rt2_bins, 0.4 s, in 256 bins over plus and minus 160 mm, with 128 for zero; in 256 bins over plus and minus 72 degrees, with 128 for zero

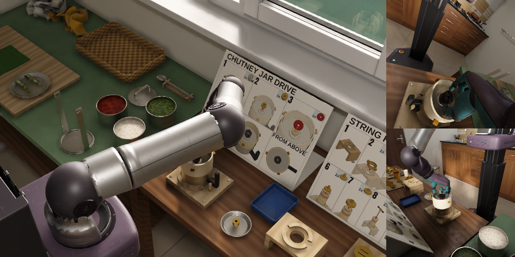R 523 171 130, 0 -1 -100, -95 33 0, 24, tips 15 20 124, 15 74 125, 7 44 74, -10 40 66, -22 39 60. Base. Camera -172 -655 1313, 45 55 -71, 77 -64 0

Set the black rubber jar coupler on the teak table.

0 128 128 127 128 128 128 192 128 128 128 128 128 128 128 128 128 128 128 128 128 128 128 128 128 128
